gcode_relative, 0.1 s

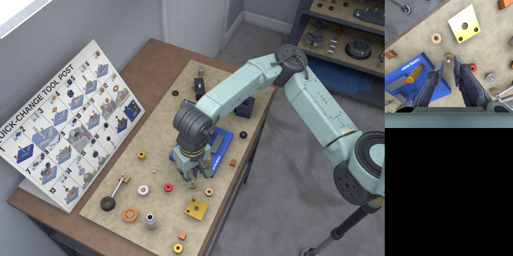R 634 152 65, 0 1 -100, 46 89 1, 22. Base. Camera 421 551 906, 28 -53 -80, -87 -48 1

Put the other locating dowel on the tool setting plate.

G91 G1 X0.4 Y-0.8 Z-4.2
